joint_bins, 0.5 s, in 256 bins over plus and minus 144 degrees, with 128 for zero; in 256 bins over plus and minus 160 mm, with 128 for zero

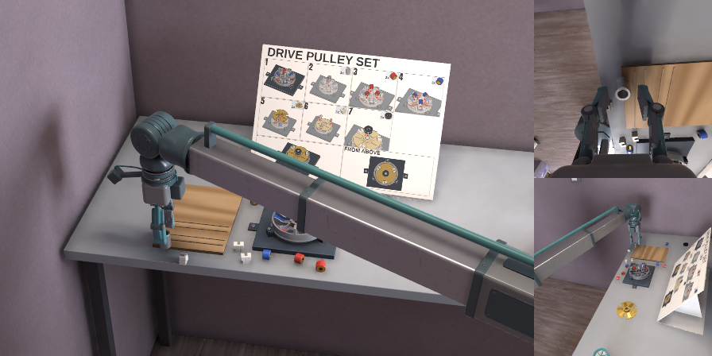R joints 22 93 297 223 0 -93 -22, 955 -370 52, 0 0 -100, 0 -100 0, 42. Torso joints 525. Base. Camera 457 972 1185, 17 -80 -58, -98 -20 0

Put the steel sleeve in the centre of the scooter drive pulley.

128 128 128 128 128 128 128 6 128 128 128 128
